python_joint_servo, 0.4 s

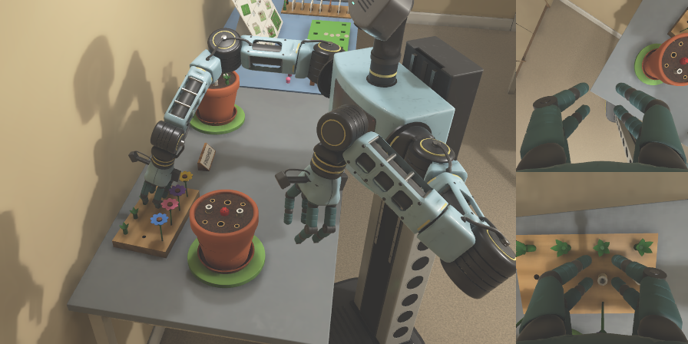R joints 97 35 -117 85 -99 66 -1, 573 -219 59, 22 -16 -96, -58 -82 0, 26, tips 18 -21 131, 19 21 131, -19 21 131, -19 -21 131. L joints 98 77 -59 132 -75 108 -33, 361 272 330, 26 -1 -96, 0 -100 0, 35, tips 19 26 131, 19 -26 131, -19 -26 131, -19 26 131. Torso joints 682. Base. Camera 686 914 1038, -27 -73 -63, -94 34 0
right.servo_j([1.689, 0.614, -2.043, 1.487, -1.731, 1.155, -0.013])
right.gripper.move(0.026)
right.move_thumb(0.018, -0.021, 0.131)
right.move_index(0.019, 0.021, 0.131)
right.move_middle(-0.019, 0.021, 0.131)
right.move_ring(-0.019, -0.021, 0.131)
left.servo_j([1.703, 1.340, -1.028, 2.299, -1.311, 1.890, -0.582])
left.gripper.move(0.035)
left.move_thumb(0.019, 0.026, 0.131)
left.move_index(0.019, -0.026, 0.131)
left.move_middle(-0.019, -0.026, 0.131)
left.move_ring(-0.019, 0.026, 0.131)
torso.move(0.682)
base.move(0.000, 0.000, 0.000)

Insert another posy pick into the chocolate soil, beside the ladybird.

right.servo_j([1.677, 0.609, -2.049, 1.479, -1.738, 1.141, -0.009])
right.move_thumb(0.018, -0.022, 0.131)
left.gripper.move(0.036)
